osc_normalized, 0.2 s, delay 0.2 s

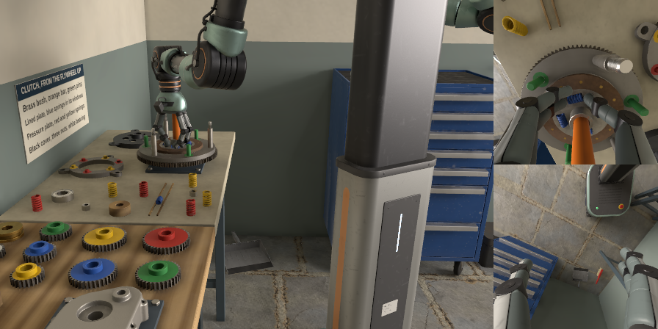R 301 -339 227, 0 0 -100, 0 100 0, 126, tips 0 -75 146, 12 74 147, -12 74 147. L 422 292 82, -2 -1 -100, 75 66 -2, 20, tips 0 21 145, 12 -13 145, -12 -21 147. Base. Camera -804 709 455, 83 -45 -32, -47 -88 1

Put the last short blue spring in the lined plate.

[0.000, 0.000, 0.000, 0.000, 0.000, 0.000, -1.00, 0.000, 0.000, 0.000, 0.000, 0.000, 0.000, 0.000, 0.000, 0.000, 0.001, 0.000, 0.052, 0.000, 0.000, 0.000, 0.59, 0.000, 0.000, 0.000, 0.000, 0.000, 0.000, 0.000, 0.000, 0.000, 0.000, 0.000, 0.000]
